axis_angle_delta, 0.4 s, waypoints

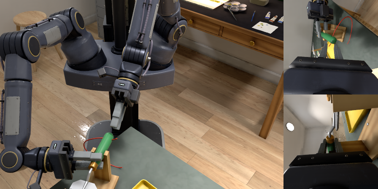R 626 -33 125, 5 100 0, 0 0 -100, 26. L 516 10 154, 78 -26 -57, -55 14 -82, 22. Base. Camera 1118 72 752, -78 2 -63, 2 100 1

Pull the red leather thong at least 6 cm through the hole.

right position: 0.0 -0.1 -0.1; rotation: -0.94 -0.22 0.25 0.2; gripper: 1.3
left position: 2.5 0.7 -1.6; rotation: 0.84 0.03 -0.54 1.8
base: 0.0 0.0 0.0
